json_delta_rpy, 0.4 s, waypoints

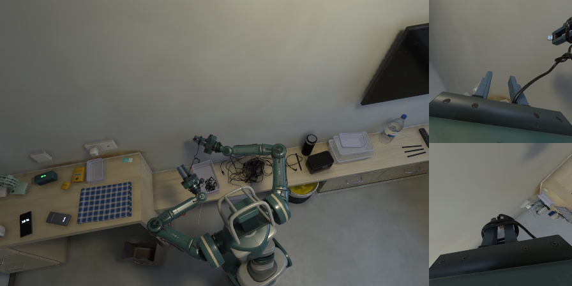R 641 -45 512, 80 59 12, -28 54 -80, 14. L 527 122 496, 91 8 40, 36 -64 -68, 36. Base. Camera -240 236 1998, 46 -21 -86, -52 -85 -7

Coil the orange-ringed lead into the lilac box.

{"right": {"position": {"x": -6.4, "y": -5.5, "z": -100.2}, "rotation": {"roll": -20.1, "pitch": 12.0, "yaw": -1.3}, "grip": 0.00}, "left": {"position": {"x": -0.9, "y": -1.7, "z": 1.9}, "rotation": {"roll": 8.0, "pitch": 0.4, "yaw": 3.0}}}
